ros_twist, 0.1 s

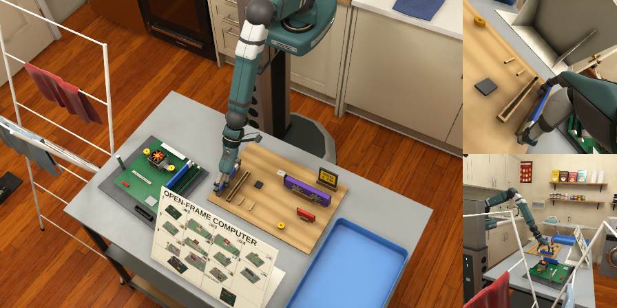R 125 -617 38, 0 3 -100, 8 -100 -3, 96, tips 15 -13 121, 21 87 126, 4 131 109. Base. Camera 759 -1332 1547, -37 43 -82, 83 55 -9

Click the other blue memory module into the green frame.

twist: {linear: {x: 0.001, y: -0.001, z: 0.084}, angular: {x: 0.00, y: 0.00, z: 0.00}}
gripper: {position: 0.092}
thumb: {thumb_x: 0.000, thumb_y: 0.000, thumb_z: 0.000}
index: {index_x: 0.000, index_y: 0.000, index_z: 0.000}
middle: {middle_x: 0.000, middle_y: 0.000, middle_z: 0.000}
cmd_vel: {linear: {x: 0.000, y: 0.000}, angular: {z: 0.00}}
